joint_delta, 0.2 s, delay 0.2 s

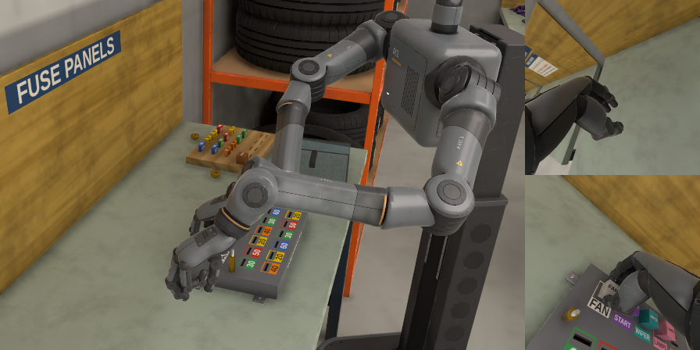R joints 79 -5 -99 51 51 -74 112, 609 153 67, 0 0 -100, 91 -42 0, 23, tips 17 27 123, 25 67 124, 6 67 124, -14 43 56. L joints 28 56 -22 85 43 -63 29, 666 437 169, -1 1 -100, -98 -17 1, 30, tips 17 -24 124, 26 -70 125, 6 -70 124, -13 -40 67. Torso joints 752. Base. Camera 739 1327 872, -18 -87 -46, -98 18 5

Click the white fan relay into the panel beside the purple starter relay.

R483471488446502522488485t506539482i498478492m500479490r500500500 L507496496488501502496501t500500500i500500500m500500500r500500500 B500500500
